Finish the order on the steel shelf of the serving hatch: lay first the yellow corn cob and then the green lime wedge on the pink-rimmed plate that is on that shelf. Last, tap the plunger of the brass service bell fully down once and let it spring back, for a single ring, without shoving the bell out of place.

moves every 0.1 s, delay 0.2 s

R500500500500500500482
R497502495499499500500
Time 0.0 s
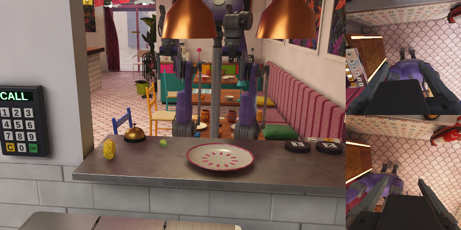C516 R491558605500600500401500512080e512557676 L559558594500600500401500512080e596557657

R493504487497499501500
R487507477495498501500
R482510467494496502500
R478512459492495502500
R476513456491495503500
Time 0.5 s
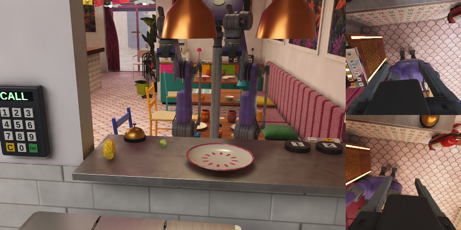C516 R487561598499600495400499509062e511557674 L559558595500600500401500512080e596557657

R475514455491495503500
R475514455491495503500
R475513455491495503500
R475513455490495503500
R475513454490495502500
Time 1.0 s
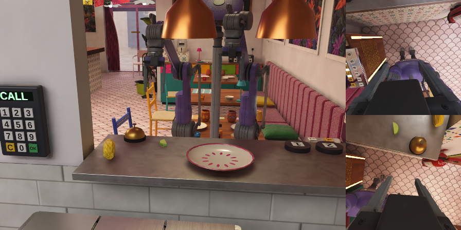C516 R474568575495598479400495500062e509557667 L559558595500600500401500512080e596557657

R475513454491495502500
R475513454491495503500
R476513455490495503500
R476513455490495503500
R476513455491495503500
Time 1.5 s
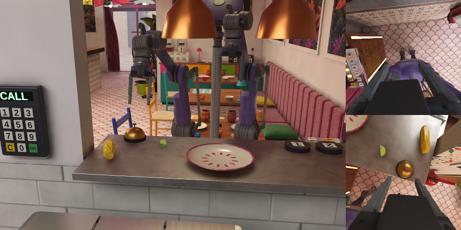C516 R461575550494593463401490492062e503560656 L559558594500600500401500512080e596557657

R476513455491495503500
R476514455490495502500
R478515458491495502500
R480516461492495502500
R485515468493496502500
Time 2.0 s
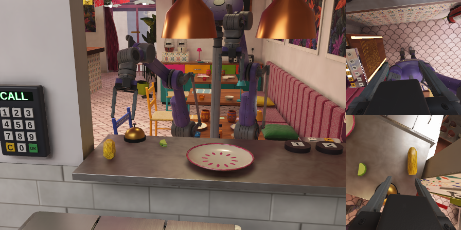C516 R448582526494585447402484485062e496565644 L559558594500600500401500512080e596557657

R490512478494497502500
R495507488
R498502495
hold
hold
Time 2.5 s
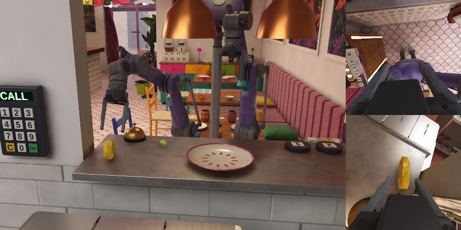C516 R441589514495579439404479481062e491569637 L559558595500600500401500512080e596557657

R500501500
R500505497
R499510493
R498517487
R498523483
R498524482
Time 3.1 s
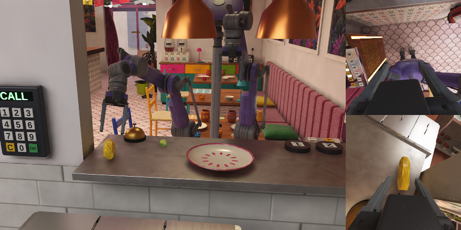C516 R441591512495579439404479481062e491570636 L559558595500600500401500512080e596557657

R498521484
R498516488
R499511492
R500506496
R500502499
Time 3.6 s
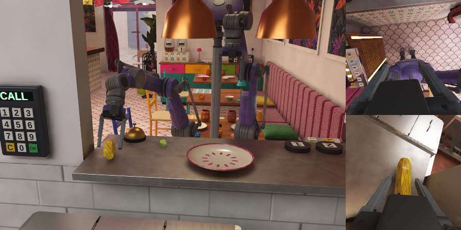C516 R440602504495579439404479481062e489573632 L559558594500600500401500512080e596557657

hold
R500500501500500500478
hold
hold
hold
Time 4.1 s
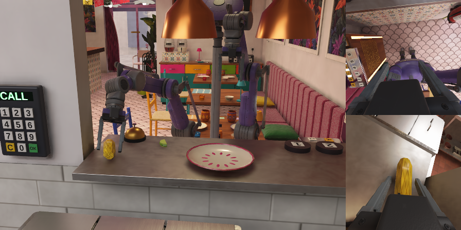C516 R440603503495579439404479481062e489574631 L559558594500600500401500512080e596557657

hold
R500500500500500500492
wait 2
R500499500500500500504
R500494500
R500488500499500500500
R500482500
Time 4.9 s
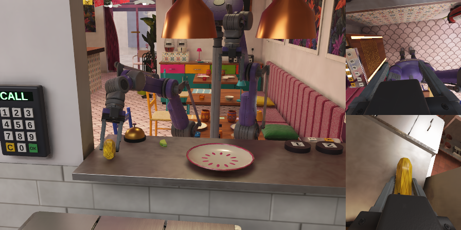C516 R440603503495579439404479481043e489574631 L559558594500600500401500512080e596557657

R500478500
R500479500499500501500
R500484500
R500492500
R500497500499500500500
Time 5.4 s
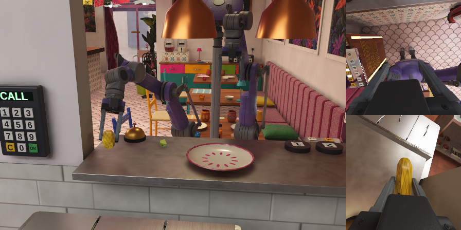C516 R440593503494579438404478481043e487577628 L559558594500600500401500512080e596557657

hold
hold
R509500499500500499500
R520500497500499499500
R533499495501498498500
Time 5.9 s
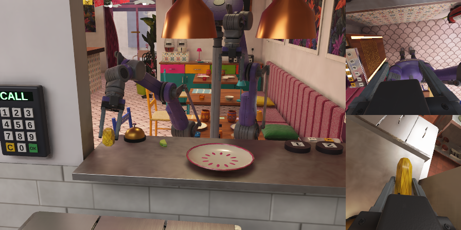C516 R440592503494578438404478482043e487577627 L559558594500600500401500512080e596557657

R542499494501497497500
R548500493500497497500
R550500492500496497500
R552499493501496497500
R553499493501497496500
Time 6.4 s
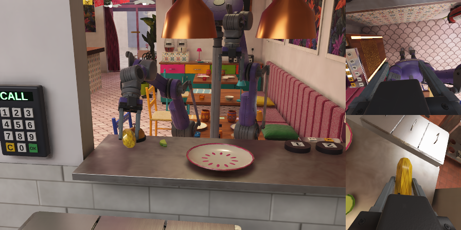C516 R460592500500578438404483478043e493574629 L559558594500600500401500512080e596557657

R552500492501497496500
R552500492500496497500
R552499492500496497500
R553499493500496496500
R552500493501496496500
